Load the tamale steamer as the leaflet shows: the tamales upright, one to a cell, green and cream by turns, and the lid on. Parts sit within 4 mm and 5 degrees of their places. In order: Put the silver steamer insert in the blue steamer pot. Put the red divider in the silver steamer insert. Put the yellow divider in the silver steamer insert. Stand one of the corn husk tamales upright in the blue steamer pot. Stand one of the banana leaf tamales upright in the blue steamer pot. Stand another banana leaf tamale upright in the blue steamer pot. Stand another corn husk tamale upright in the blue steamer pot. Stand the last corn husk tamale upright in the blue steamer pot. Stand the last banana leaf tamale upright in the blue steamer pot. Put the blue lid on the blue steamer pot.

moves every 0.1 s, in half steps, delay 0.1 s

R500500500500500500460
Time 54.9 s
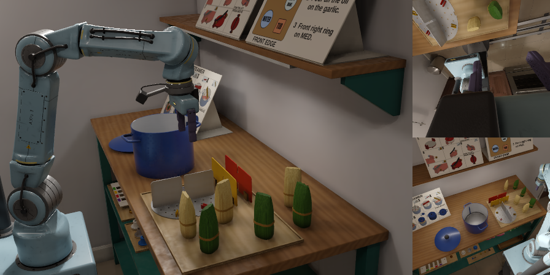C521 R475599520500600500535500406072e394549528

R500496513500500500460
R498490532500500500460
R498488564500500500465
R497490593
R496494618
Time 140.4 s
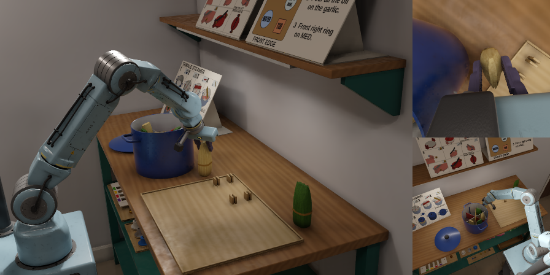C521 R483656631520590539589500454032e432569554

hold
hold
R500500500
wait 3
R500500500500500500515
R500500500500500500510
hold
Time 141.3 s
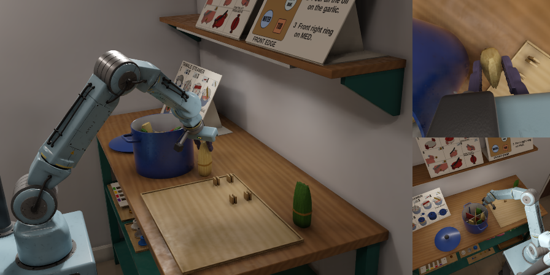C521 R483656631520590539589500454042e432569554

hold
R500496500496500502500
R498482501489500505500
R496468502482500509500
R496460500471498514500e487502536
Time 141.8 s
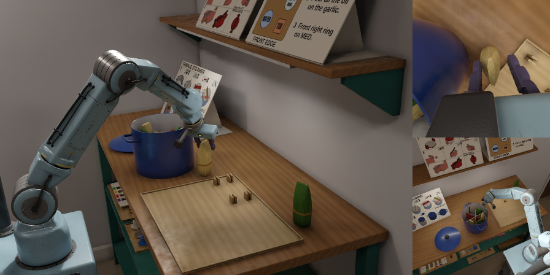C521 R483652631517593532589500454042e431569556

R496458497465498520500e487508554
R496458497463498521500e488516562
R497458499468500516500
R498460501473500513500
R497474499484500508500
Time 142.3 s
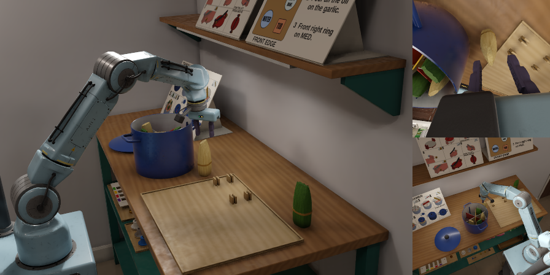C521 R482642631502600505589500454042e428571567

hold
hold
hold
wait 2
R499514498
R498530496
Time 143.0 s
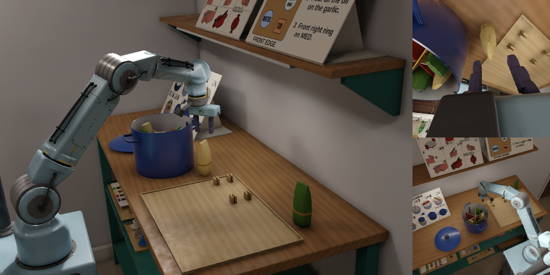C521 R481640631500600500589500454042e429573570

R496546497498500501500
R496552497
R499552498
R501546497
R504534498
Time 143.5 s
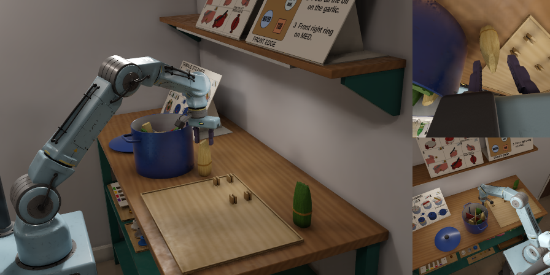C521 R481651630500600500589500455042e431575571

R504520498
R504508498
hold
hold
hold
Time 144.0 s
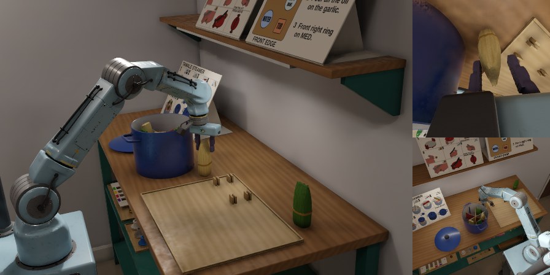C521 R481656630500600500589500455042e432577571

R500500500500500500484
hold
hold
hold
hold
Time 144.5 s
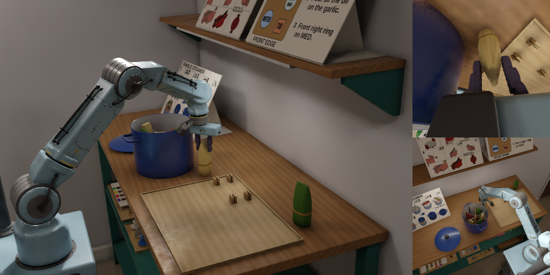C521 R482656630500600500589500455032e432577571

hold
R500496500500500500490
R500478500
R500452500
R500420500
R498394501500498500500
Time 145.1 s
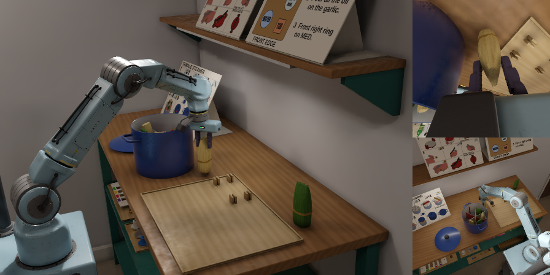C521 R482651630500600500589500454032e431575570

R497376504
R494372510500494500500
R484378521500470500500
R471396532500442500500
R462424546500428500500
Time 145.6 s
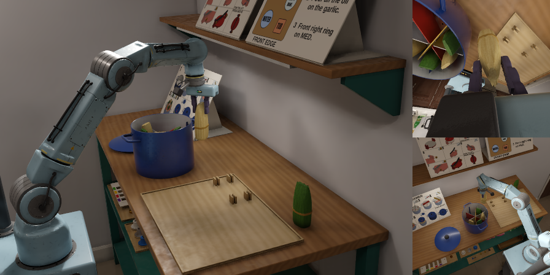C521 R479619632500600500593500464032e425571571

R455450554500422500500
R446472563500420500500
R440486568500424500500
R440498568500440500500
R447506560502460499500
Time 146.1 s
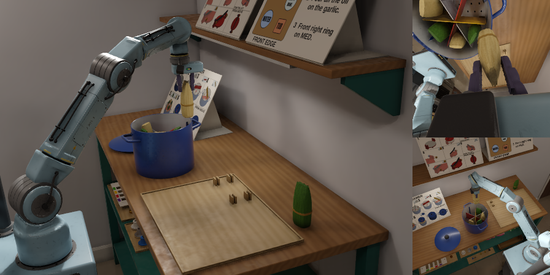C521 R466606647500600500594500534032e422575581

R465510538502480499500
R484510517
R494508505
R498506501
R500502500
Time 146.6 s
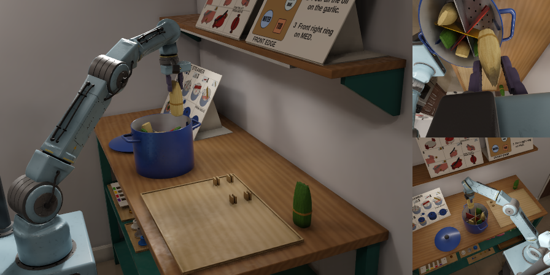C521 R458609656500600500586500551032e419577586

hold
hold
hold
R501516502
R503536505
R503552505500502500500
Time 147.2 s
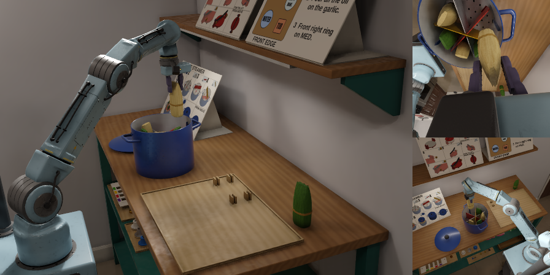C521 R458612656500600500586500551032e420577586

R501562502
R499568498
R499572498
R497574499
R499572498
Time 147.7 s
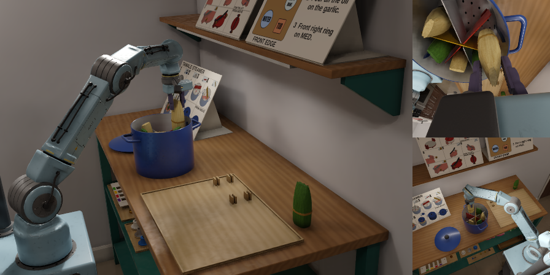C521 R458628657500600500586500550032e422577583

R499568498e521512496
R500560500
R502542499
R498524501
R499514498
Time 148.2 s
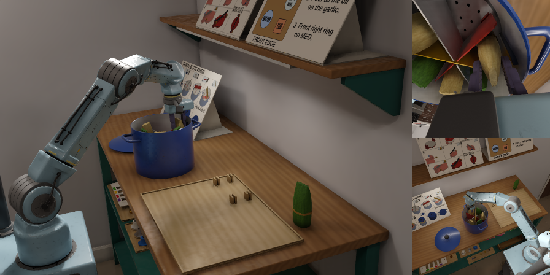C521 R458645657500600500586500550032e426579583

R500512500
R500506500
hold
hold
R500504500501500502515
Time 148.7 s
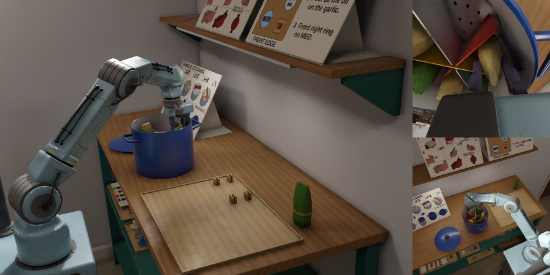C521 R458648657501600500586499550032e426580583

R500504500501500502504
hold
hold
R500490500
R499472498
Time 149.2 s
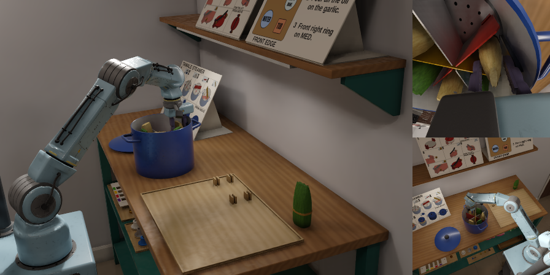C521 R458648657500600500586500550036e426580583

R499452498
R497436499
R504440491
R519458475497500499500
R539476452495500498500
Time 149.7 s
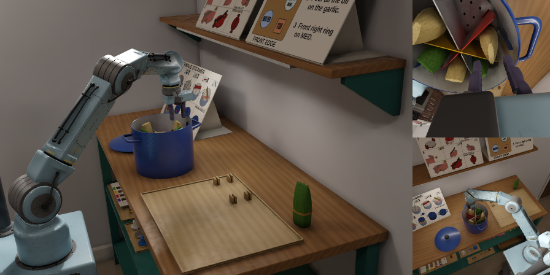C521 R458635655500600500586500550036e424576581

R556486428494500496500
R569492410491498496500
R575494400490498494500
R576498397487498493500
R576498397487498491500
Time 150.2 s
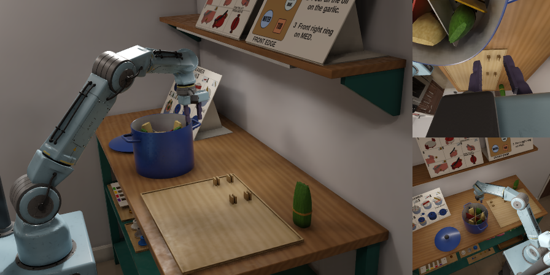C521 R475632633505600493586500551036e426572571

R578498396485500492500
R578498396485500492500
R575500400485498492500
R576500397484498490500
R577498399484498490500
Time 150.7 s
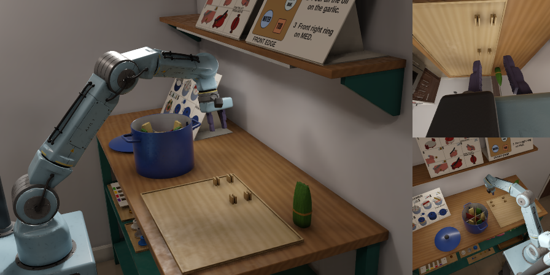C521 R499631602514597478585500552036e431570560

R577498399484498490500
R578500396484498490500
R575500400486498489500
R578498396486498489500e530516467
R577498399487498491500
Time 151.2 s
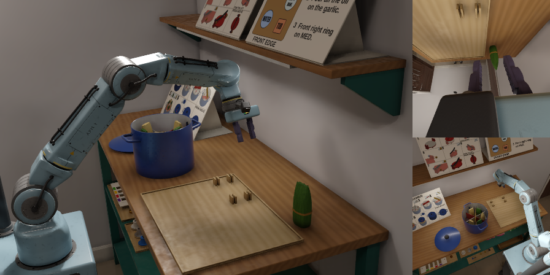C521 R518631577522591466585500553036e436573554

R578502396487498493500
R573504401490498494500
R574508403492498493500
R569516410493500495500
R553524431
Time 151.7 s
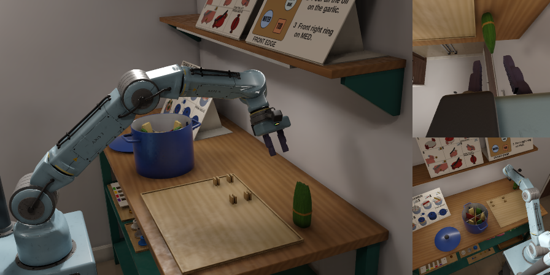C521 R539632549528586457584500554036e446580545

R536530455
R518526478
R505518493
R499510498
hold
